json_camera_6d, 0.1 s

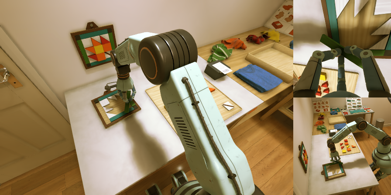R -109 12 757, 3 76 64, 2 -64 76, 13, tips 0 -11 144, 16 6 146, -15 5 146. Base. Camera 664, 0 -64 -77
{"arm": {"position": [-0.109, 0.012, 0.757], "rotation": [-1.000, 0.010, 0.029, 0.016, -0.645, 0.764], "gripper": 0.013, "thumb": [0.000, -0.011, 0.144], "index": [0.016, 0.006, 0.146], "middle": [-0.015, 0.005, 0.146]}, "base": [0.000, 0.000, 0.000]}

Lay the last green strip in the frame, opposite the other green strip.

{"arm": {"position": [-0.169, 0.027, 0.748], "rotation": [-0.973, 0.194, -0.129, -0.222, -0.605, 0.764], "gripper": 0.000, "thumb": [0.000, -0.011, 0.144], "index": [0.008, 0.004, 0.143], "middle": [-0.008, 0.004, 0.143]}, "base": [0.000, 0.000, 0.000]}
